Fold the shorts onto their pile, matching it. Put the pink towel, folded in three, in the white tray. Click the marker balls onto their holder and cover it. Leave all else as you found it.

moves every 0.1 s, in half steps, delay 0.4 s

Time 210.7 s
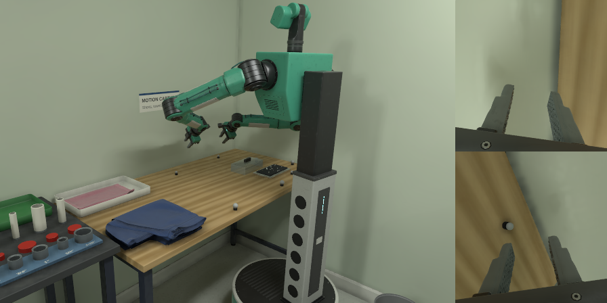C516 R493634809457571556458430557040e611594777 L442634772459570558542571443040e440561656

hold
R502500500498504500500 L500500492499494496500
R500504502494510501500 L497504486501488494500
R501508506491516504500 L496508482500482490500
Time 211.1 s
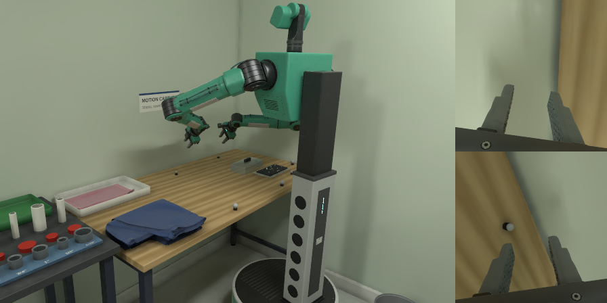C516 R492634809457571556458430557040e611594777 L442634772459571558542571443040e440561656

R502510508487520505500 L495512476499476486500
R502512508485522505500 L494512473501472484500
R502512508485524505500 L494514471501470484500
R502512508485524505500 L494514471501468484500
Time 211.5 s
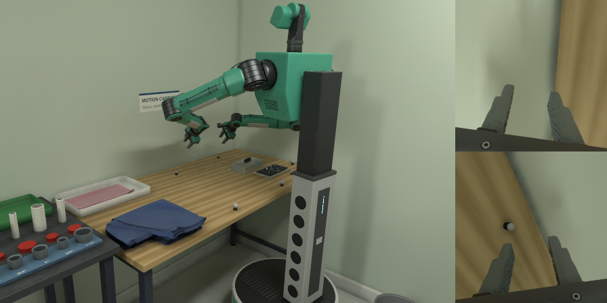C516 R492635810459572556460431560040e610595777 L441635770458572556546570445040e440561655

R500514508485524505500 L494514471499468484500
R500514508483524506500 L494512471498468482500
R502512508483524506500 L494514471500468482500
R502512508484524503500 L494516471501470484500
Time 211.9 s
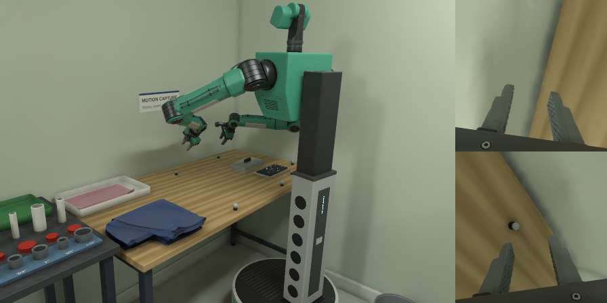C516 R492638812465576554473437572040e606596774 L440638765457576548564563456040e441564653

R500512508484524503500 L494514471499470484500e504506497
R500512508485526505500 L494514471498468482500e502504498
R502512508485526505500 L494512471500468482500
R502512508485524505500 L496514470501470484500
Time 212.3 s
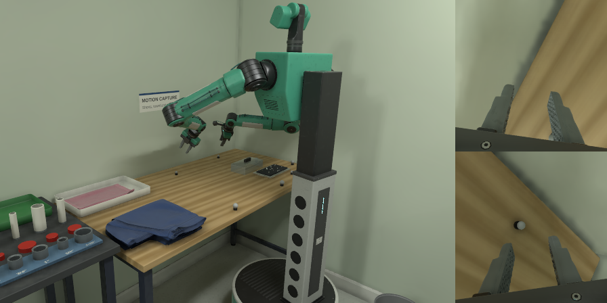C516 R492641814471582550489446583040e601597771 L438641759457582537580554473040e442567652

R499512506485524505500 L498512470499470484500
R500512508485524505500 L498512472498468482500
R500512508483524506500 L496514472500468482500
R502512508483524506500 L496514472501470484500
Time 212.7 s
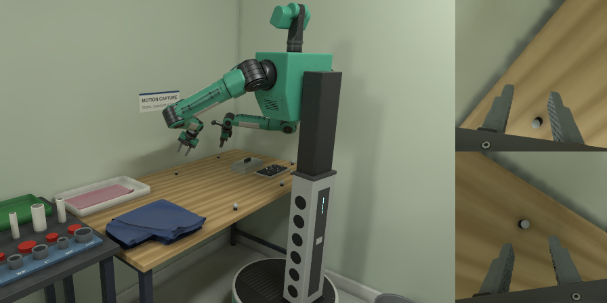C516 R491644816477587544507456590040e596597769 L436645753461588528590542493040e442568650

R501512506485524505500 L498514472501470484500
R499512506485524505500 L498512472501468484500
R500512508485524505500 L496512472498468482500
R500512508485526505500 L496512472498470482500
